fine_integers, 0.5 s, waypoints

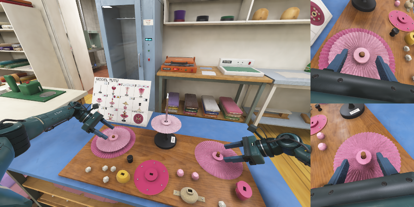R 573 -167 64, 13 75 -64, 98 -17 0, 68. L 523 422 68, 14 -75 -65, -98 -19 0, 70. Base. Camera 116 28 526, 83 27 -48, 30 -95 0
57282,-16744,6431,-18690,-15676,-8710,6845,52341,42210,6836,18864,-15578,8745,6958,0,0,0

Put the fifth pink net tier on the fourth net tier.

57291,-16715,6425,-18731,-15658,-8704,6845,52710,40226,4220,18902,-15599,8689,6958,-79,20,0
